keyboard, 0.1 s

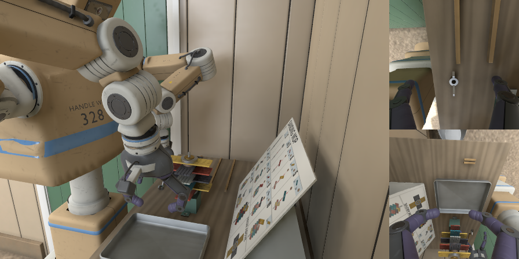R -75 294 437, 7 97 25, -96 0 26, 52, tips 0 -34 133, 0 34 133. L -114 449 804, 0 100 0, 97 0 -26, 126, tips 0 82 143, 0 -85 141. Base. Camera 465, 0 29 96, 100 0 0

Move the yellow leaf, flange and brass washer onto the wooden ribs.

L> thumb 0 2 -1
